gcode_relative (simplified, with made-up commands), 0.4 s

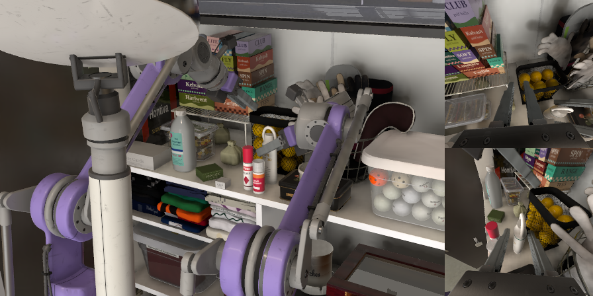R 508 95 1325, 30 79 -53, 94 -35 0, 39. L 564 186 1399, 77 -7 -63, -9 -100 0, 20. Camera -497 -502 1779, 76 55 -36, 57 -82 -4

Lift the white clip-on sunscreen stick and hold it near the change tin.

T1 G91 G1 X2.5 Y6.3 Z-4.0 A0.0 B0.0 C0.7 S39.0
